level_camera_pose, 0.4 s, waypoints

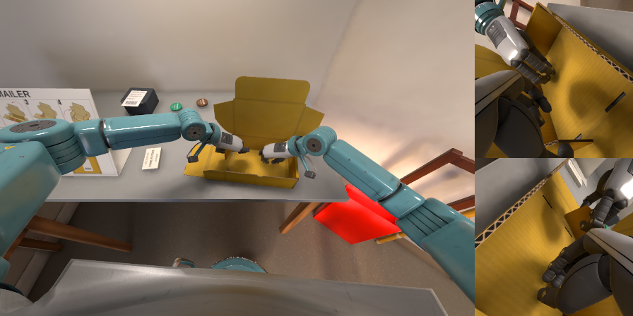R 127 536 362, 5 96 26, -97 -2 24, 9, tips 15 35 124, 21 57 124, 4 60 125. L -18 509 383, 1 94 34, -100 0 3, 31, tips 16 -13 111, 16 -75 107, 6 -43 74. Base. Head 4 55. Camera 554, 0 82 57, 100 0 0
R532634341505596526403498524009t500500500i500500500m500500500 L495627346501594534400500503031t500500500i500500500m500500500 B500500500 E500500

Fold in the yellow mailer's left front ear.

R533638340506597525403499524012t500502500i500505502 L511627351503594534400500509031t499500500
